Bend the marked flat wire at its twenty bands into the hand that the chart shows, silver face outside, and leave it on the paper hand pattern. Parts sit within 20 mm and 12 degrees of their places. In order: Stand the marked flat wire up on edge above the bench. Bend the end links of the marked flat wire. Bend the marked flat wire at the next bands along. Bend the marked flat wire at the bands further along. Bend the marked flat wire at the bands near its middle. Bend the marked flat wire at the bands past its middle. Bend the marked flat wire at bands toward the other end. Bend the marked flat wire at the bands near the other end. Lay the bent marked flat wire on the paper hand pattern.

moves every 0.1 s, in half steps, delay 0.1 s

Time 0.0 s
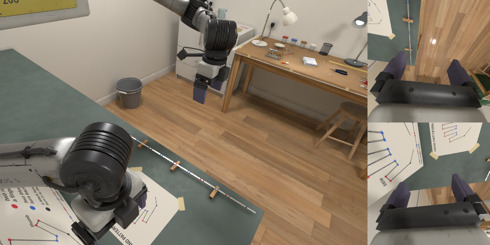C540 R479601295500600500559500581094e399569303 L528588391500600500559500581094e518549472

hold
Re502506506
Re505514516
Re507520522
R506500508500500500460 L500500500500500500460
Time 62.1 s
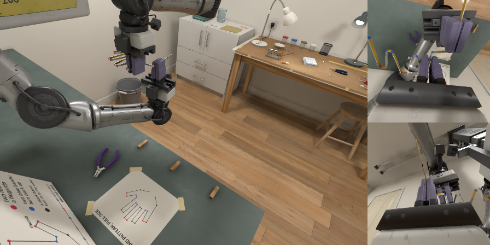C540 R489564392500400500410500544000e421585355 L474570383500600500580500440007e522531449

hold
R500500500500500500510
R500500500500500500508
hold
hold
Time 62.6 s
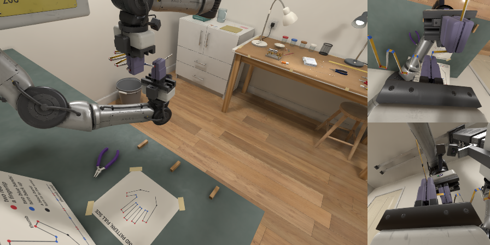C540 R489564392500400500410500543000e421585355 L474570383500600500580500440000e522531449

hold
hold
R500500502
R504500512
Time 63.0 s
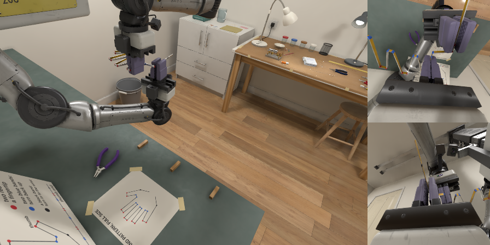C540 R489564392500400500410500543007e421585355 L474570383500600500580500440000e522531449

R509500520
R509500516
hold
R500500500
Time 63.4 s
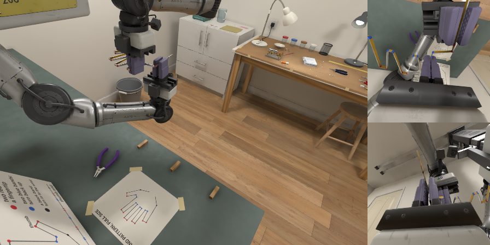C540 R490564395500400500410500543007e422584358 L474570383500600500580500440000e522531449

R498498500500500500493
hold
R500500500
hold
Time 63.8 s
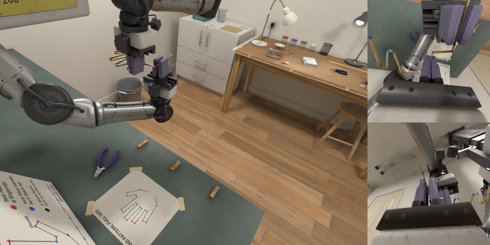C540 R490563395500400500410500543007e422584358 L474570383500600500580500440000e522531449

hold
hold
L500500502
L495500516500506500500
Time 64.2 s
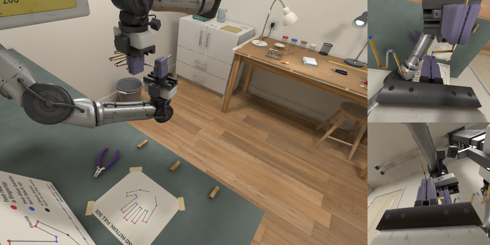C540 R490564395500400500410500543001e422584358 L474570383500600500580500440000e522531449

L491500530500512500500
L498500538500518500500
L506500540502520500500
L514500537502520500500
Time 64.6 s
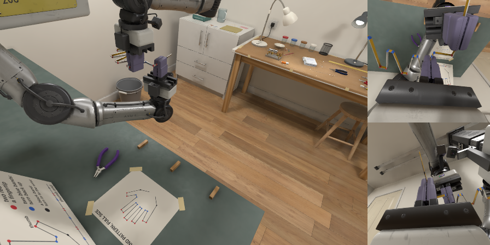C540 R490564396500400500410500544000e422584358 L474570388500600499575499434000e523531453

L519500535502518500500
L525500529500518500500
L529500523500520500500
L527500517502518500500
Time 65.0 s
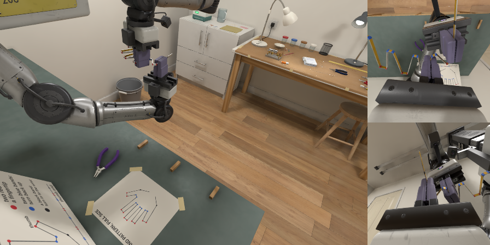C540 R490564396500400500410500544000e422584358 L477570395500600499565499424000e524530462

L522500511502512500500
L512500502
L502500496500502500510
L498500496500500500506
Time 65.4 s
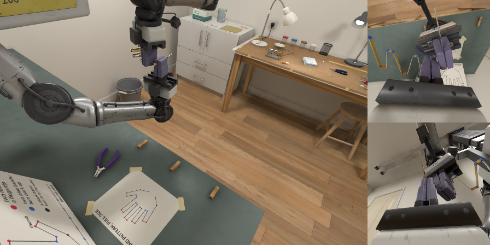C540 R490564396500400500410500544000e423584358 L482570397500600500557500418000e524529466

L498500498
hold
hold
hold
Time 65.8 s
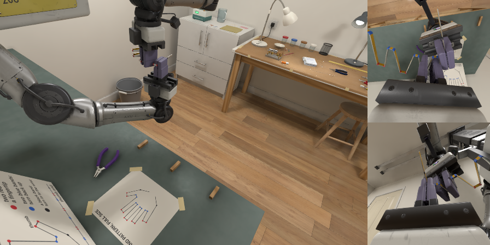C540 R490564395500400499410500544000e422584357 L481570396500600500558500418010e524529466

hold
hold
L500480500
R500500498 L500462500
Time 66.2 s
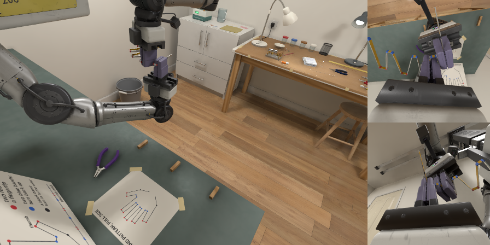C540 R490564395500400500410500543000e422584358 L481570396500600500557500418003e524529465

R504500492 L498462500500504500500
R505500482e505494486 L492476500500510500515
R511500464 L484488499500518500500
R516500445 L476496497500526500500
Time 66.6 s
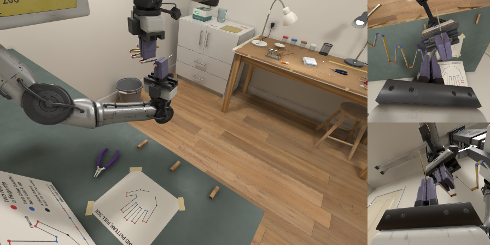C540 R491564394500400500410500543000e423584356 L480563396500600500555500416003e525525464

R519500437 L474500497502530500500
R519500435 L472500497500530500500
R519500435 L472500499500530500500
R520500439 L474502499500530500500
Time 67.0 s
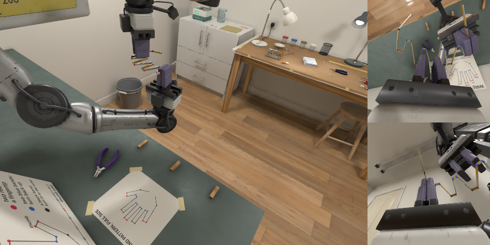C540 R494564381500400500410500544000e424582351 L475562395500600500537500407018e525525460

R516500451 L478506499500526500500
R511500464 L484512499500518500500
R505500482
hold
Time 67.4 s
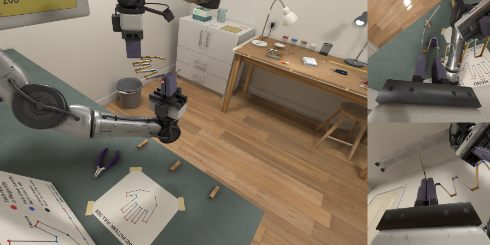C540 R498564371500400500410500544000e425579348 L471563395501600500519500402018e524526456

L500500500
R500500500
L500502500
L498512496500498502500
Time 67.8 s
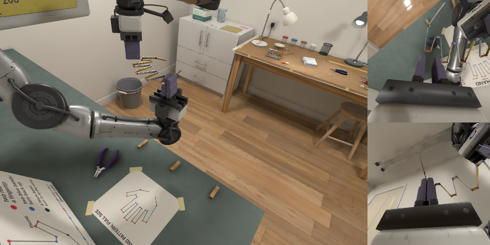C540 R498564370500400500410500543000e426579348 L470564395501600500519500402018e524527456

L496520494500494502500
L498520492
L504514490
L506508488
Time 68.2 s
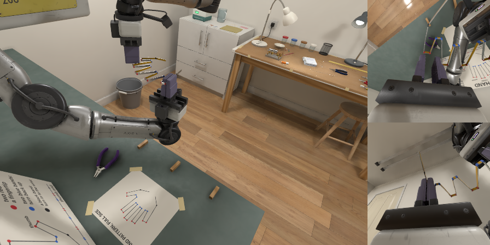C540 R498564370500400500410500544000e426579348 L470567394500600500521500402018e524529455

L504502488
L504500488
L504498488500498500500
L504500488
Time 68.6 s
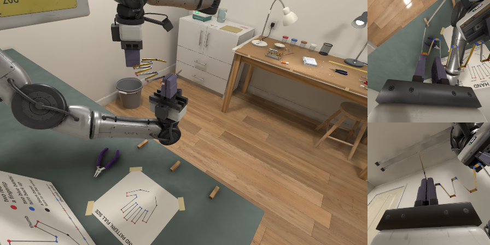C540 R498564370500400500410500543000e426579348 L471568392500600500521500402018e523529454

L502500488
L502500490500498500500
L502500490
L502500488500496500500
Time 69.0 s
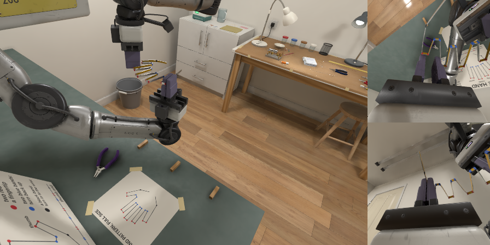C540 R498564370500400500410500543000e426579348 L471568390499600500522500403018e523529452

L502500488
L504500488500496498500
L504500488500496498500
L502500488500494500500
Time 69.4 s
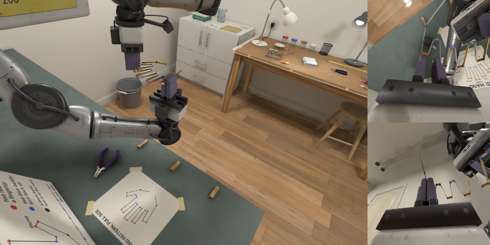C540 R498564370500400500410500543000e426579348 L471568387499600500525501403018e523529450

L502500488500494500500
L502500488500494500500
L502500488498494500500
L502500488498492500500
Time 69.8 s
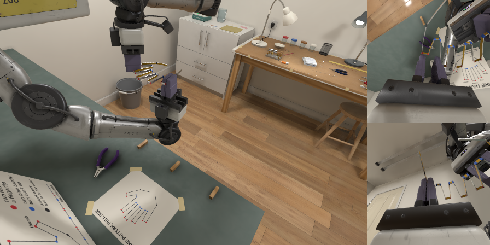C540 R498564370500400500410500543000e426579348 L472568384500600501529501404018e523530448

L502500488500492500500e502494494
L502500488500492500500
L502500488500490500500
L502500488500490500500
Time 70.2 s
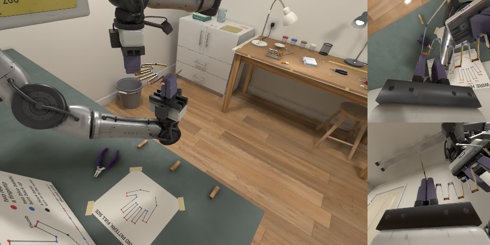C540 R498564370500400500410500543000e426579348 L472568382500600500535500406018e522529446

L502500488500490500500
hold
hold
L500500500
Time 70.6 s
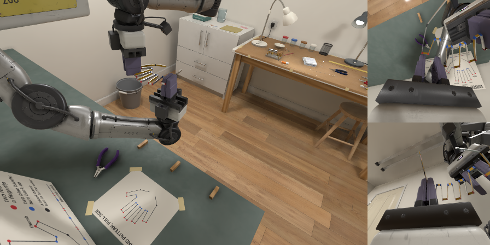C540 R498564370500400500410500543000e426579348 L472568380500600500541500409018e522529444

hold
hold
L498484502
L496470506500498500500
R496500500 L500470506500494500500
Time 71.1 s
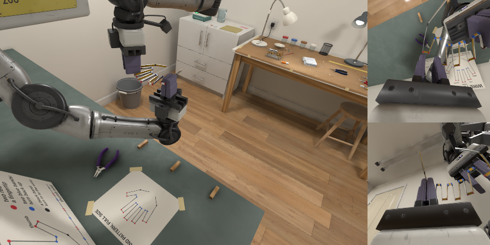C540 R498564370500400500410500543000e426579348 L472567380500600500541500409018e522529444

R490500502 L506480506500488500500
R480500507 L516490509500478500500
R470500511 L527496515500466500500
R467500513e473514475 L531500517500462500500
